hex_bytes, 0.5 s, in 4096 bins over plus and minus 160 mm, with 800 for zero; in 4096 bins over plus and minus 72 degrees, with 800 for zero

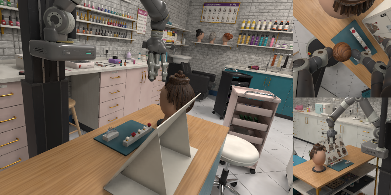R 47 159 903, 1 100 0, 25 0 -97, 38, tips 0 -32 175, 30 95 176, 0 29 177, -30 97 176. Base. Camera 454, 3 30 95, 99 -11 0

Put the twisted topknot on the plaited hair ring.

CD28735208048014F2D8B800800800800800800800800800800800800800800800
